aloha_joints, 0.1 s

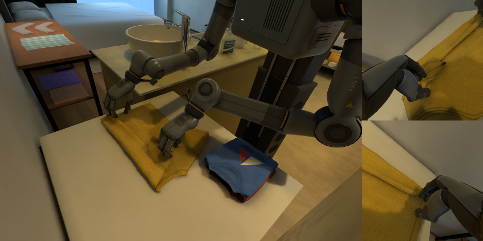R joints -3 19 -21 103 7 -50 14, 547 -197 810, 13 2 -99, 97 21 13, 29, tips 17 24 124, 26 70 125, 6 70 125, -15 70 121. L joints -2 20 -55 106 -32 -75 75, 435 52 808, 11 3 -99, -97 -22 -12, 30, tips 17 -24 124, 26 -70 125, 6 -70 124, -15 -70 121. Torso joints 721. Base. Camera 615 430 1274, -38 -67 -64, -89 45 6
[-0.028, 0.342, -0.968, 1.853, -0.563, -1.314, 1.316, 0.31, 0.017, -0.024, 0.124, 0.026, -0.070, 0.125, 0.006, -0.070, 0.124, -0.015, -0.070, 0.121, -0.048, 0.333, -0.360, 1.801, 0.121, -0.872, 0.245, 0.31, 0.017, 0.024, 0.124, 0.026, 0.070, 0.125, 0.006, 0.070, 0.125, -0.015, 0.070, 0.121, 0.721, 0.000, 0.000, 0.000]

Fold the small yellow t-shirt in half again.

[-0.041, 0.340, -0.972, 1.869, -0.556, -1.331, 1.304, 0.32, 0.017, -0.023, 0.124, 0.025, -0.070, 0.125, 0.006, -0.070, 0.124, -0.014, -0.070, 0.121, -0.058, 0.340, -0.362, 1.819, 0.130, -0.897, 0.245, 0.31, 0.017, 0.024, 0.124, 0.026, 0.070, 0.125, 0.006, 0.070, 0.125, -0.014, 0.070, 0.121, 0.721, 0.000, 0.000, 0.000]
